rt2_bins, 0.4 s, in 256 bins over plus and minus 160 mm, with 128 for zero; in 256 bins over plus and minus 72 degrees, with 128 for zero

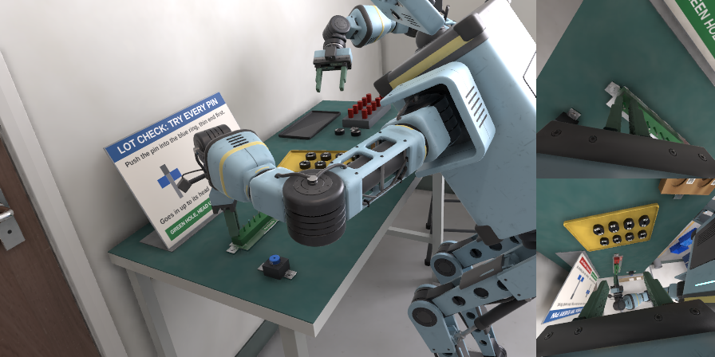R 463 -74 207, -20 74 -65, -96 -27 -1, 60. L 451 470 44, 0 0 -100, 50 -86 0, 12. Base. Camera -161 1093 575, 56 -71 -44, -82 -55 -16

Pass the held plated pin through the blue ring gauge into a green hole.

0 128 128 128 128 128 128 116 128 128 142 128 128 128 226 128 128 128
